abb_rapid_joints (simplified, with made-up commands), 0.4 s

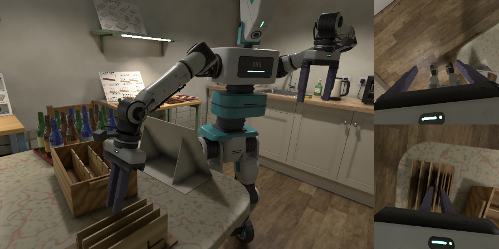R joints 99 25 129 57 58 46 -5, 457 -691 866, 10 -24 -97, -91 -40 0, 22. L joints 116 17 -94 87 -65 95 -109, 439 37 1129, 0 0 -100, 0 -100 0, 128. Torso joints 399. Base. Camera 994 -726 1250, -87 39 -28, 40 92 4
T_ROB_R: MoveAbsJ [98.9,24.7,129.2,57.3,57.6,45.7,-4.7], v10, fine, tool0;
T_ROB_R: g_MoveTo 22.3;
T_ROB_L: MoveAbsJ [115.9,16.9,-94.0,87.4,-65.5,94.7,-109.3], v10, fine, tool0;
T_ROB_L: g_MoveTo 128.0;
Set_torso [399.1];
Set_base [0.0,0.0,0.0];

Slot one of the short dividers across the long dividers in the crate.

T_ROB_R: MoveAbsJ [91.1,25.5,129.7,52.4,63.4,45.1,-4.3], v150, fine, tool0;
T_ROB_L: MoveAbsJ [115.8,17.0,-94.0,87.5,-65.5,94.6,-109.3], v10, fine, tool0;
Set_torso [400.0];
Set_base [-0.2,0.0,0.0];
